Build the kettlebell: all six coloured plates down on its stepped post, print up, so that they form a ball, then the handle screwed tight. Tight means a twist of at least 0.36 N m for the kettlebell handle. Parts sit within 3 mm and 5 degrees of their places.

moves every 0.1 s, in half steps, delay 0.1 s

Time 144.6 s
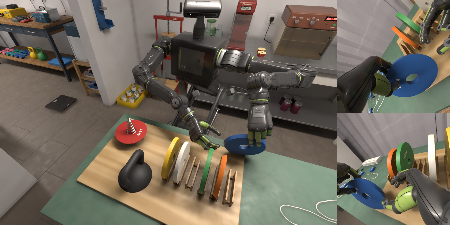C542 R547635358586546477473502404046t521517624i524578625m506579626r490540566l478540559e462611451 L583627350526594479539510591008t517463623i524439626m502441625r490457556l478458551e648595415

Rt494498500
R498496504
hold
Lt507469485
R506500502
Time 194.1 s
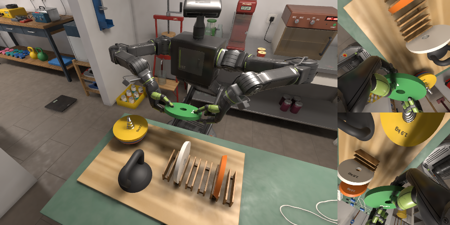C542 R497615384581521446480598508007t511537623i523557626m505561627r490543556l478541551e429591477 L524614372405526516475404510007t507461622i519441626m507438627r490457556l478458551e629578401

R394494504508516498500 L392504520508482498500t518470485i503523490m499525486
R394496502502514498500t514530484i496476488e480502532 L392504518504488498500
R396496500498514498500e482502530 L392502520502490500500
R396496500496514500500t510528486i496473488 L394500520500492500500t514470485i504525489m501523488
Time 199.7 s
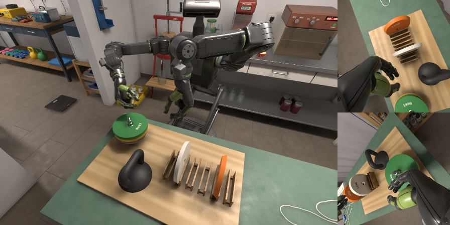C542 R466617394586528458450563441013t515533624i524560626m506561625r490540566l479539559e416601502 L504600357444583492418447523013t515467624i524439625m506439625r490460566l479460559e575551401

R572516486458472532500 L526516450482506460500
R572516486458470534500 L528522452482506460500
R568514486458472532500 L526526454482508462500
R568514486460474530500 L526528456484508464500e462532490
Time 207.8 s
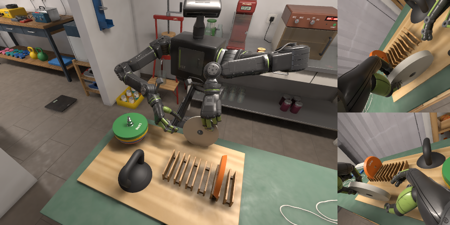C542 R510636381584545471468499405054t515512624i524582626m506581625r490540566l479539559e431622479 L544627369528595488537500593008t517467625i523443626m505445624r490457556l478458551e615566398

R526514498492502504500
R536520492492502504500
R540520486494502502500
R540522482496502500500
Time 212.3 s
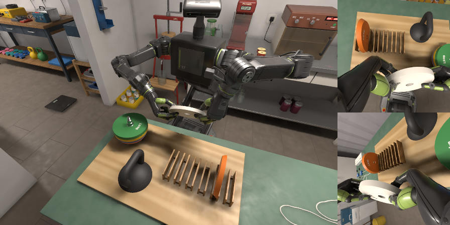C542 R507617384598508482482573434007t512535623i523557626m509559624r490542556l478542551e428608477 L530611372448564556499434575007t506462623i525443626m502438627r490457556l478458551e623575398

R476488516538522484500 L488506512534458516500t512468484i496518492m502522489
R476486514538522486500t513534483i493481491m495480490 L488504516534456514500
R478486514538522488500 L488506518534456512500t515468484i495515493m502523488
R476488514538526490500t515534483i496479490m497480491 L486504518534456510500t516468484i495516493m505522489
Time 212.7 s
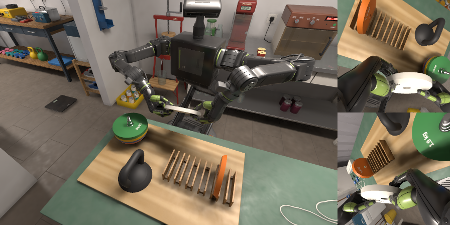C542 R501616386595505468482590461008t511536623i519557626m505560625r490543556l478542551e426601480 L526612374424543549487416553006t504462622i525443626m500438627r490457556l478458551e627578400

R476488514538526492500i502476489m502484493 L482504518532454508500t515469485i495520491m502523488
R472486512538526494500i502476489m501483492 L478504520532454506500t514471486i495522490m498526486
R462486510538528498500t514532483i498477489m498479489 L466504520532452502500e490486498
R448488510536528500500i495479490m499476487 L450502518530454500500t516471486i491516493m497527485e468470490
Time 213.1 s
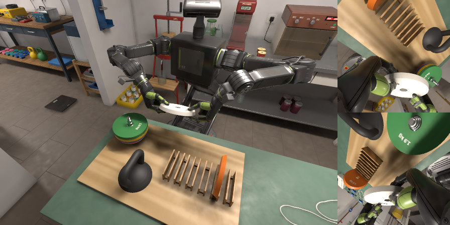C542 R495615387587512452481598492007t512537623i525556626m506563626r490543556l478542551e425593481 L521614376409529529478406524004t506460622i529444625m507437627r490457556l478458551e628578400

R426490506528526500500 L426502516522462500500t518470485
R406494502520522500500t514530484m495473485 L406504514516468498500t520470485i493517492
R396498498510518498500t515530485i496476489m497474486 L394504512510476498500i496521490
R394496494502516498500 L390504508504484500500
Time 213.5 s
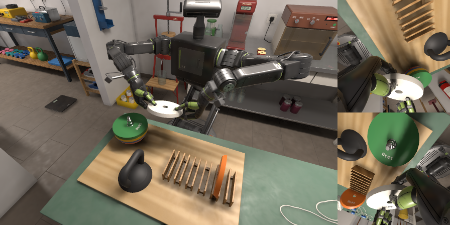C542 R477615388578524442480597514008t512538623i522558627m507563627r490543555l478541551e423591485 L504615377404526508474404503006t508460622i525442626m506437627r490457556l478458551e612569395

R396498494498514498500 L392502508502488500500t519471485i495523489e388466484
R400498494498514498500 L396502510502490500500t519470485i500525488
R410496494498512500500t513529485m497473485 L406500508500492500500
R422496494498512500500 L420500508500494500500i494523489m499527484
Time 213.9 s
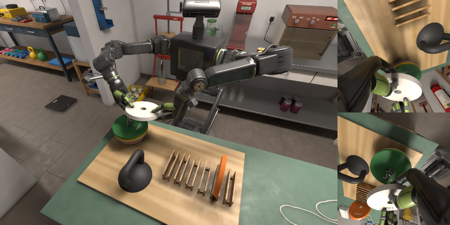C542 R454617387574524438482597517008t515538623i524559627m508563627r490542554l478541551e421593489 L481617376403526500474403500007t512461623i525441626m506437627r490457556l478458551e590564393

R444494494 L440498508500494498500
R464494494496508500500m499474485 L460498508
R486492496 L482496506500498500500
R500490496 L496496506
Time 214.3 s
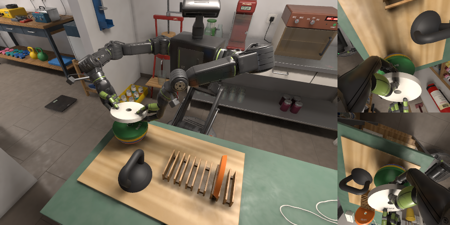C542 R442618386572524435483597517008t516538623i524559627m506563627r490542554l478541551e421593489 L469617376404526497474404499008t514461623i527441626m505437627r490457556l478458551e580564393

R506490496498506500500t511528486i494474488 Lt513470485i492524489
hold
hold
R506498490504504496500 L502500500510500494500
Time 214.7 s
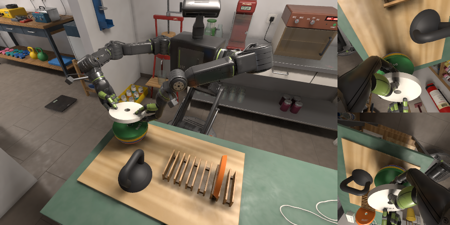C542 R442618386572524435483597518008t516538623i527559627m507563627r490542554l478541551e421593489 L469617376403526496474403499008t514461623i525440626m505437627r490457556l478458551e580564393

R506506484512504492500 L502506494518500490500
R506520480514504492500i492475488m498473484 L502520492518500490500
R506530484512504494500 L502530496514500492500
R508528490 L502530502
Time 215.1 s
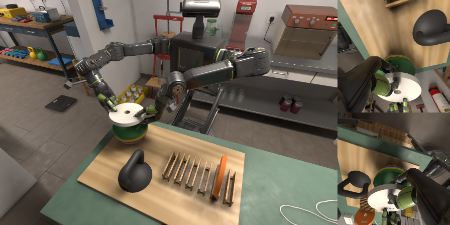C542 R442622384573527438488595527008t517538623i525560627m506563627r490542554l478541551e425594482 L469621373405531499469405490008t514461623i525440626m505437627r490457556l478458551e578569391

R508518496t510527487i494473487m499473484 L502520506504502498500t513471485i494526488
L502508510
hold
hold
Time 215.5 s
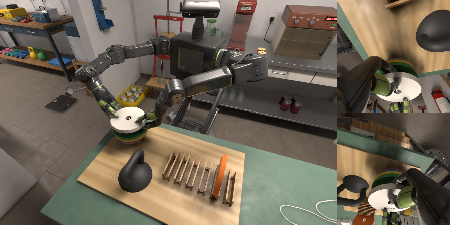C542 R442627383573528438488595529008t517538623i525560627m506563627r491542553l478541551e425596481 L469626373405532500468406488008t515461623i524440626m504437627r490457556l478458551e578571390

Rt509526487
R508496496t507520491i495479491m499480489r499500501 L500498508500500498500t510478490i496520491m501521489
Rt502507498i498493498m500492497r500500501 Lt503492498i499507498m500508497
Rt500499500i500501500m501501500r501500500 Lt499501500i500499500m498499500
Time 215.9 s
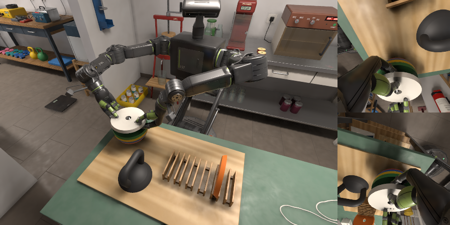C542 R442627383573528438489595529009t517538623i525561627m505564627r490542553l478541551e425596481 L469626373405532500468406488009t517462623i525439627m509437627r490457556l478458551e577571390

Rt500497500i500502500m501502500r500501500 Lt497503500i499498500m496498500
Rr500500499 Lt498503500m498500499
Rt500498500i499498499
R504498502i499497499 L504496502i500503499m499505498
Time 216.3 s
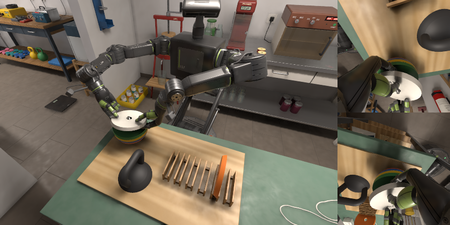C542 R443626383572527437489595529018t517536623i526566628m506571629r491542553l478541551e425596482 L469626374405533500468406487017t515464623i524435627m505429629r490457556l478458551e577571390

R496500508m499493498 L512498502m499507498
R490502516i499496499m500492497 L522500502i500504499m499508497
R484506520i499496499m500492497 L530504502i499503499m500509497
R482510522i499496499m500491496 L532508502i499503499m500509496
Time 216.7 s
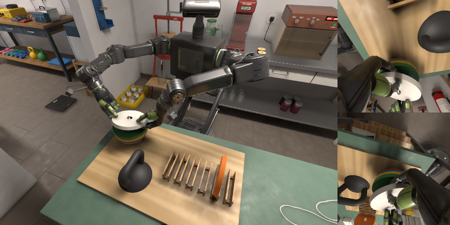C542 R441627384572527436489595528016t517536623i525564627m506570629r491542553l478541551e424596483 L472626373405532500468406487015t515464623i525437626m504432629r490457556l478458551e580571390

R480514522 L530510504t500503501i499505499m502510495r500503510l501503508
R480516522t498495501i498493498m500490495r499498508l501498508 L530510502t501498500i499506499m502508496r500503509
R478516522t498500500i498493498m500492496r499498512 L528506502t501494498i499508498m501510496r500501504l501501504
R478510526t499506498i498491497m500494497r499500507l500499503 L530500502t500502501i500501499m500506498r500500502l500500503e522500500
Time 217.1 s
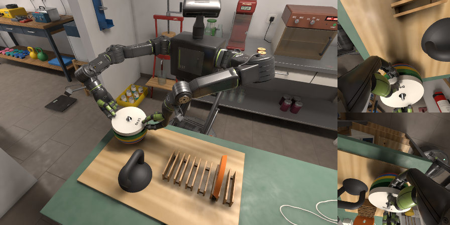C542 R437630388572527437489595528013t516534623i524561626m506562625r490540561l479539557e422598486 L477629374405532500468406487009t515463623i523443625m506435627r490460564l479461558e585571389

R476488530t501510497i498491497m500493497r500502499l500500498e490490520 L534486506m500506498l500500502e528490504
R480462536t501507498m500492497r500500497 L542464510e538482508
R490424540t500504499i500500499r500500497l501501498 L540430518m501500500r500500501e538470516
R506410538498498502500t499492503i501508502m500504502r500499506l500500502 L536404520498500496500
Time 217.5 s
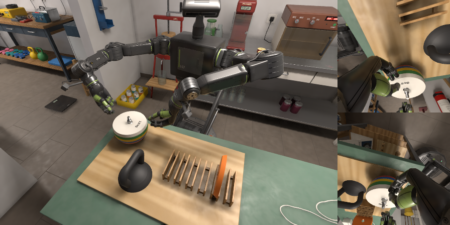C542 R433622395572527436489595528000t516542621i523553623m506556623r490541560l479540555e420594492 L485621376405532500468406487012t515467625i524440625m506441625r490460566l478461560e593567392

R538412524486488510500t499491503 L544398502494504486500m500499501
R570432508472480520500r500500505 L558408480488506474500
R594466492462474528500l500500502 L568432456484508466500
R602494480458470532500 L568456444482508462500
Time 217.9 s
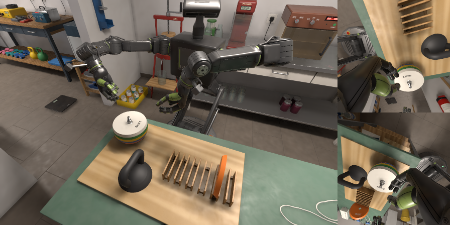C542 R446608397577526441474596508012t515533624i523561625m506561625r490540566l478539558e418590498 L497602373412547500453412496013t515467625i524440625m506439626r490460566l478461560e597558397

R606510472456470532500 L568474436482508460500e480472514
R608518470454470532500l501500501 L566484436482510458500e474474512
R610522470454468532500 L566490436480510458500
R608522470456468532500 L564496436480508460500
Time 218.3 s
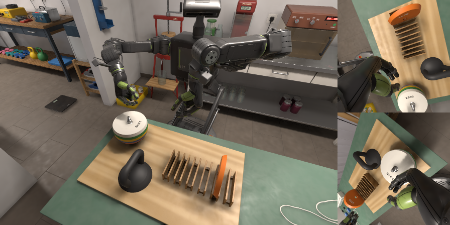C542 R469611391583527451454583468013t515533624i523561625m506561625r490540566l479539559e419593494 L512599359430571498429430511013t515467625i524440625m506439626r490460566l478461560e593553399

R608522470456470532500e516512460 L564500434480508460500
R608522470454470532500e520510454 L564506436480508458500e476506494
R610522470454470532500e526510448 L564512436480508458500
R608522468454470532500 L564520436480510460500
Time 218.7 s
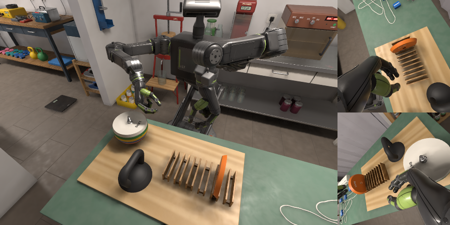C542 R493616384586533462449554433013t515533624i523561625m506561625r490540566l479539560e423595484 L527601345453588491413456524013t515467625i524440625m506439626r490460566l478461560e589554399

R608520468454470530500 L564524436480510460500e488516488
R606520470456470530500 L562528438480508460500e490524482
R598520472460474530500 L558530444482508462500e492526482
R586520476464478526500 L550526450484508468500e496530482
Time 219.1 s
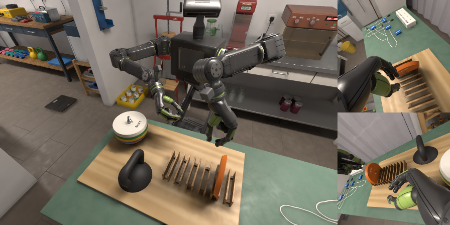C542 R516621378586541470460518410013t515533624i523561625m506561625r490540566l479539560e433600471 L542608331479596482407486534013t515467625i524440625m506439626r490460566l478461560e588558396

R564514482472484518500 L538518464488504476500e498524486
R540508490480490512500 L524512478492502484500
R520500496490494506500 L510504492494502490500
R504500500 L502500500
